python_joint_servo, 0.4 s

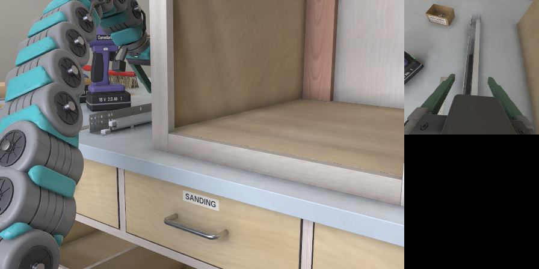R joints -6 11 -14 7 7 27 27, 699 300 107, 61 3 -79, 5 -100 0, 80. Torso joints 196. Camera -270 -666 301, 74 64 -22, 65 -76 0
arm.servo_j([-0.107, 0.189, -0.237, 0.116, 0.126, 0.476, 0.475])
arm.gripper.move(0.080)
torso.move(0.196)

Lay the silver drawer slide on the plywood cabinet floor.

arm.servo_j([-0.095, 0.208, -0.240, 0.104, 0.108, 0.473, 0.481])
